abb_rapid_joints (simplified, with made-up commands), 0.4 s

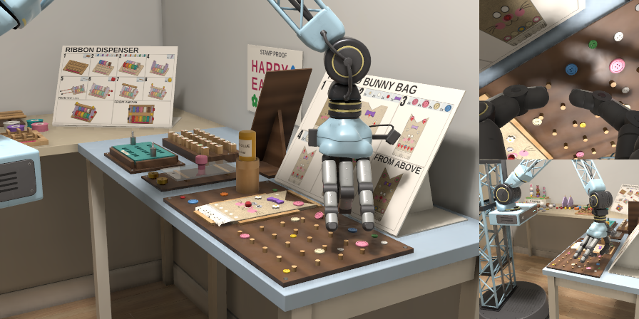R joints 4 46 -29 100 29 42 86, 674 -300 39, -1 -2 -100, -70 -72 3, 23, tips 0 -24 158, 30 125 157, 0 22 160, -30 122 160. Torso joints 476. Base. Camera -203 -1001 426, 64 72 -26, 75 -66 0
MoveAbsJ [4.5,45.5,-29.1,99.9,28.7,42.2,86.3], v10, fine, tool0;
g_MoveTo 23.4;
Set_thumb [0.0,-24.4,157.8];
Set_index [30.3,124.6,157.0];
Set_middle [0.0,22.2,160.0];
Set_ring [-30.3,121.8,159.6];
Set_torso [476.5];
Set_base [0.0,0.0,0.0];

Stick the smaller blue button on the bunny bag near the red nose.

MoveAbsJ [8.6,47.5,-26.6,98.2,28.7,41.0,79.8], v100, fine, tool0;
g_MoveTo 23.6;
Set_thumb [0.0,-23.9,158.0];
Set_index [30.3,124.1,157.9];
Set_middle [0.0,21.9,159.8];
Set_ring [-30.3,125.8,155.6];
Set_base [-0.2,0.0,0.0];
